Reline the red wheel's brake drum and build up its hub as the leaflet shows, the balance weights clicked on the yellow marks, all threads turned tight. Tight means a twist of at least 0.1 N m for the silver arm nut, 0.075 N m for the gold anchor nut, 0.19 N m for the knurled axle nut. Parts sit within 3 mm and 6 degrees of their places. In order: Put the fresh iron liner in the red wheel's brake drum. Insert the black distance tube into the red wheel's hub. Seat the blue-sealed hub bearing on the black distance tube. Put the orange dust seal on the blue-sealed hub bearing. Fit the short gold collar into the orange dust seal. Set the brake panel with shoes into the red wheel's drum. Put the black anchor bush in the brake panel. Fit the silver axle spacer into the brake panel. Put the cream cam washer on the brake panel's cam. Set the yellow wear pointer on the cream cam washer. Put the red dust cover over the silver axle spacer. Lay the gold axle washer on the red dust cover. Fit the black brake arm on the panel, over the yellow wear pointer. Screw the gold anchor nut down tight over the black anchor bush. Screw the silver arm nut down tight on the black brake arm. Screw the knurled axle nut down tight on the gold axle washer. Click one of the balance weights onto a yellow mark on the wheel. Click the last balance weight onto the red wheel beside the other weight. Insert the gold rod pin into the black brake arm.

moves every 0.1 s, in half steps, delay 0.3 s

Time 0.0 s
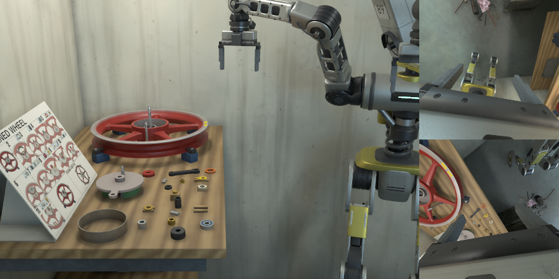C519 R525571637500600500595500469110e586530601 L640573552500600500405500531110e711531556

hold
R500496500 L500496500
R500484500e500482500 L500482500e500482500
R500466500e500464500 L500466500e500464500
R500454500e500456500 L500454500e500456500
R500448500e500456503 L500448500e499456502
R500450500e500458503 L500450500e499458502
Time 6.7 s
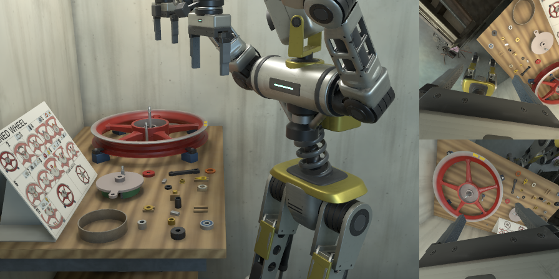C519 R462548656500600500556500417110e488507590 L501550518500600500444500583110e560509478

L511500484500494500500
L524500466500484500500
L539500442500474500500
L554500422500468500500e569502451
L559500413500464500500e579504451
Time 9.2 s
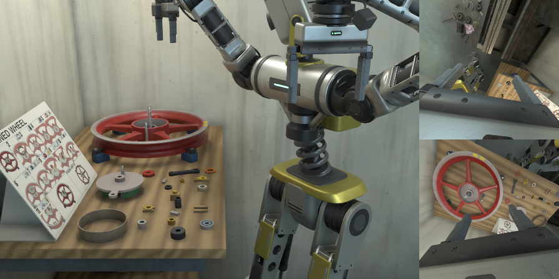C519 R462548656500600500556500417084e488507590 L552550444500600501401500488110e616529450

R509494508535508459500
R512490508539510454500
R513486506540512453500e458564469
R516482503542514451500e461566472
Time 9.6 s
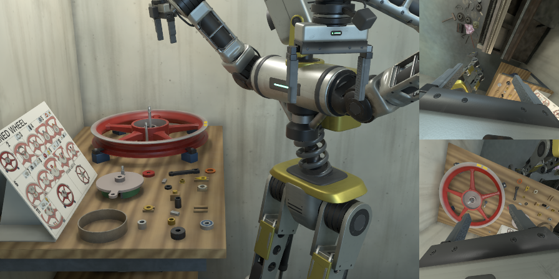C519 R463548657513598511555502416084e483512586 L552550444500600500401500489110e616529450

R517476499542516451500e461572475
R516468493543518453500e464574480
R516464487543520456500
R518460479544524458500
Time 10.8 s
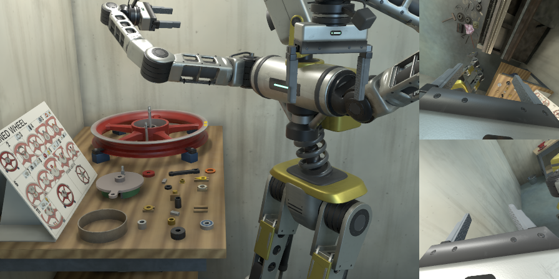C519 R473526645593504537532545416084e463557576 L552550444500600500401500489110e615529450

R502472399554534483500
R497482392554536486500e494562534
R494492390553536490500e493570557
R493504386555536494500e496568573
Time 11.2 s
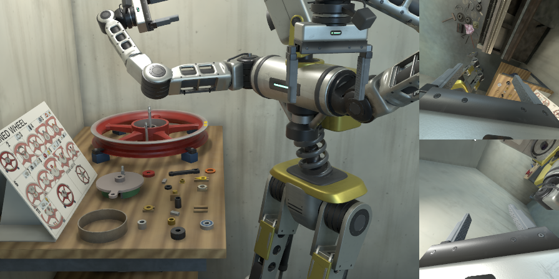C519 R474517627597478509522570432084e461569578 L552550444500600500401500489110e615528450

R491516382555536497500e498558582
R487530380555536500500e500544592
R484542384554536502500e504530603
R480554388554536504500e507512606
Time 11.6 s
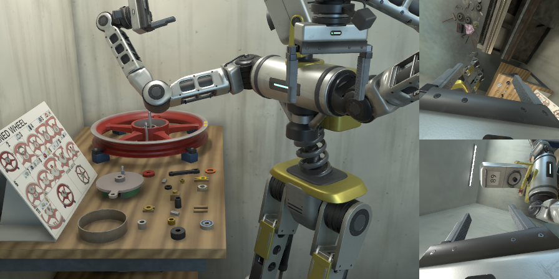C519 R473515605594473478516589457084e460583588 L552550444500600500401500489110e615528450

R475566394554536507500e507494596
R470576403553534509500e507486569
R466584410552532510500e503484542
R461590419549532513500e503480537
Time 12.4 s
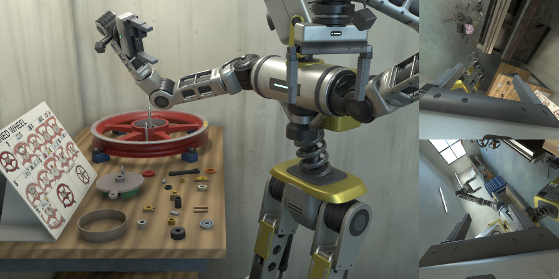C519 R462543556565525428506593538084e462586620 L552550443500600500401500489110e615529450

R452604454539520513500
R454604455538518514500
R456604457535514514500
R460606458534512513500
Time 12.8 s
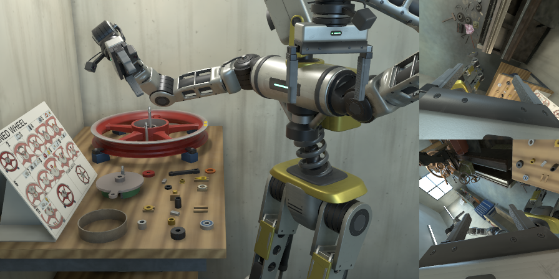C519 R451565543547555431507576565084e461585620 L552550444500600500401500489110e615529450

R464606459534510513500
R469606460534508516500
R471606460534506516500
R473608461534504516500
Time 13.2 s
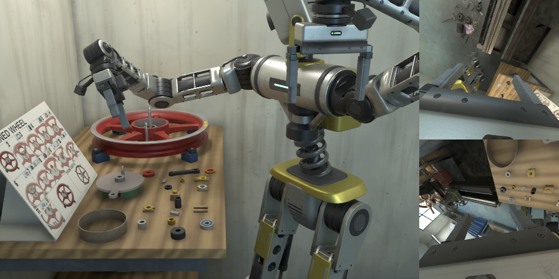C519 R442589534534576445509556583084e460585613 L552550444500600500401500489110e615529450

R477608462534500519500
R480604465534498521500
R480594467533498523500
R482576472529496522500
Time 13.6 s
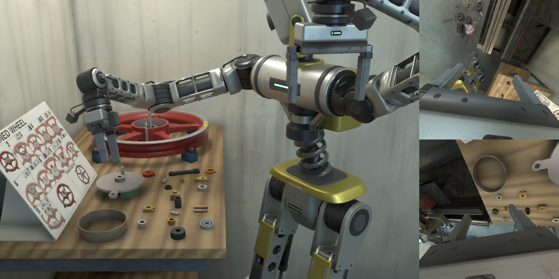C519 R436610527525590463509536593084e460587601 L552550444500600500401500489110e615528450

R485558477524496521500
R489538482517498517500
R493522489509498511500
R497510495503498505500
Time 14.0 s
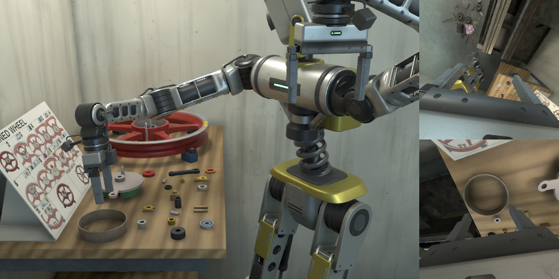C519 R431634519509599491503509600084e462588586 L552550444500600500401500489110e615528450

hold
hold
hold
hold
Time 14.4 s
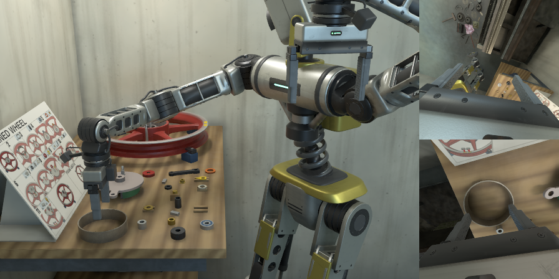C519 R429640517500600500501500600084e464588580 L552550444500600500401500489110e615528450

R500510500
R500524497
R500534497
R501538498
R500532500
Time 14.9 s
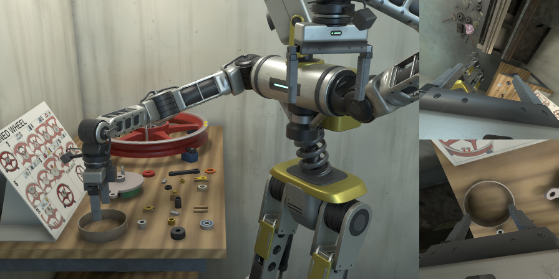C519 R429641517500600500501500600084e464588580 L552550444500600500401500489110e615529450

R499520502
R500508500
R500502500500500500526
hold
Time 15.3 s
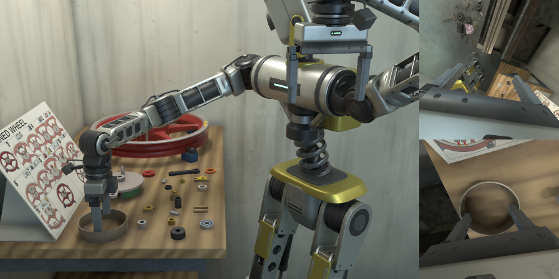C519 R429649516500600500501500600084e465591579 L552550444500600500401500489110e615529450

hold
hold
hold
hold
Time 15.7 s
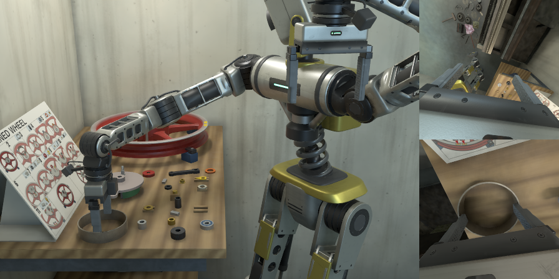C519 R429650516500600500501500600103e466591579 L552550444500600500401500489110e615529450

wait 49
R499480502
R501458508
R503444537e482494548
R504442569e479500580
R504450590
R506460600
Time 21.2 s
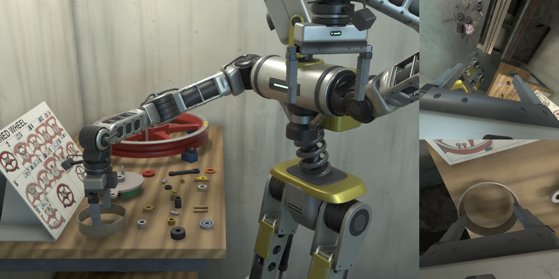C519 R429644518500600500500500600103e465590580 L552550443500600500401500489110e615529450

R507466603
R507470606
R507472606
R508474607
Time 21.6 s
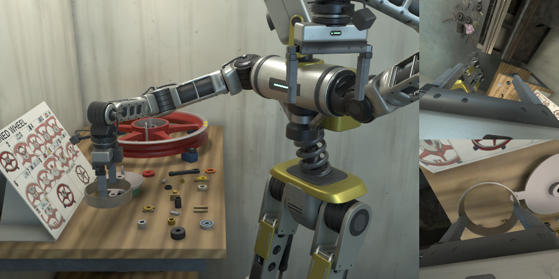C519 R430634538500600500501500600103e461590600 L552550444500600501401500489110e615529450

R507474606
R507476606
R507476606
R507474606
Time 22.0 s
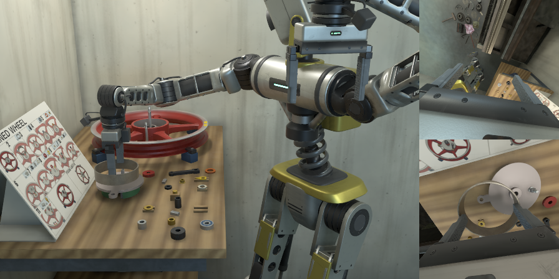C519 R432628561500600500501500600103e463587622 L552550444500600501401500489110e615529450

R507474606
R507474606
R507474606
R505474605
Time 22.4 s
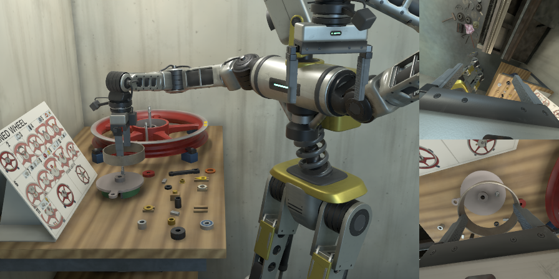C519 R433623584500600500500500600103e470581642 L552550444500600501401500489110e615529450

R507474606
R507474606
R507474606
R505474605
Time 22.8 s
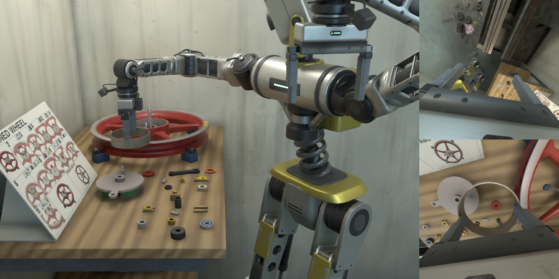C519 R435618605500600500500500600103e482569659 L552550444500600500401500489110e615529450

R505474605
R507474606e554466520
R507472606e547478516
R507474603
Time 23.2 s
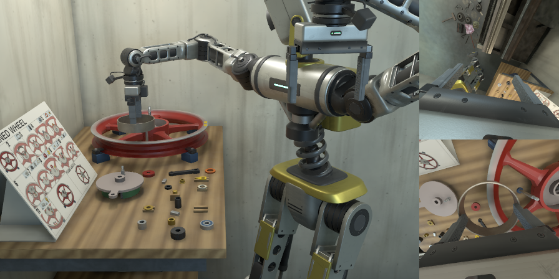C519 R436613628500600499500501600103e496556668 L552550444500600500401500489110e615529450

R505476605
R507476606
R507478606
R507486603
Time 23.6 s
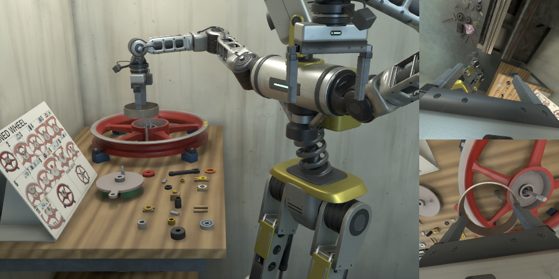C519 R438607654500600499500501600103e507550671 L552550444500600500401500489110e616528450

R505512589
R504540569
R502568538
R501584511e493520502
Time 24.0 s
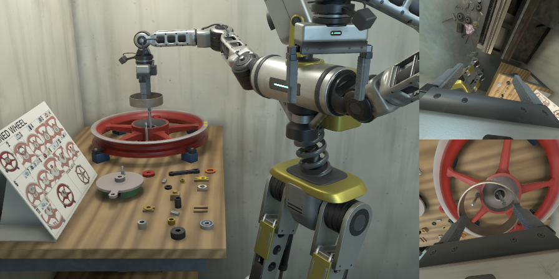C519 R439604674500600499500501600103e511548672 L552550444500600500401500489110e616528450

R500570497e493520502
R500542497
R501520498
R501510498
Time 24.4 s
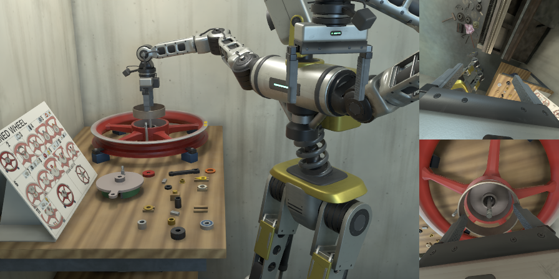C519 R440617684500600499501501600103e510551672 L552550444500600500401500489110e616529450

hold
R500502500
hold
hold
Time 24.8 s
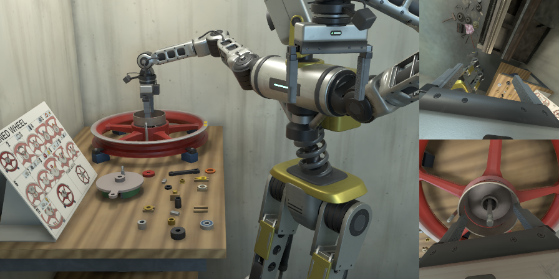C519 R440624684500600500501500600103e509553672 L552550444500600500401500489110e615529450

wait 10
R502500501
hold
R502500501
R502504501
R500508500
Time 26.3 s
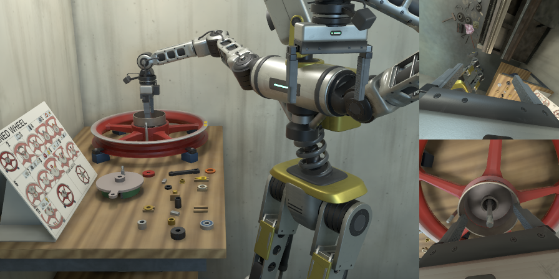C519 R440624684500600500501500600103e509553672 L552550444500600500401500489110e615529450

R498508499
R500508500
R500508500
R501508498
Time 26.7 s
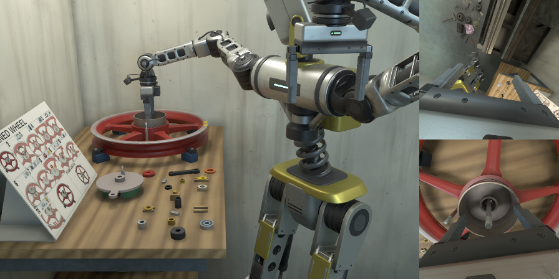C519 R440626684500600500501500600103e509553672 L552550444500600500401500489110e615529450

R501510498
R500510500
R500508500
R500508500
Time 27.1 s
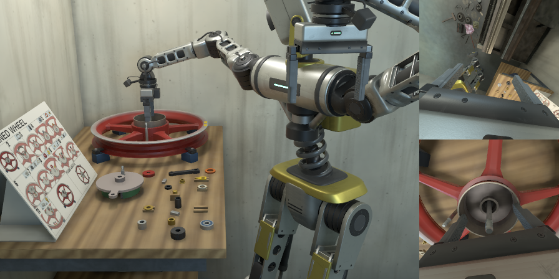C519 R440628684500600500501500600103e508553672 L552550444500600500401500489110e615529450

R500508500
R500510500
R500510500
R500508500
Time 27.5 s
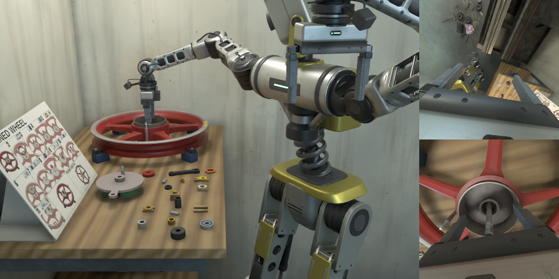C519 R440631684500600500501500600103e508554672 L552550444500600500401500489110e615529450

R502508501
R502508501
R500506500
hold
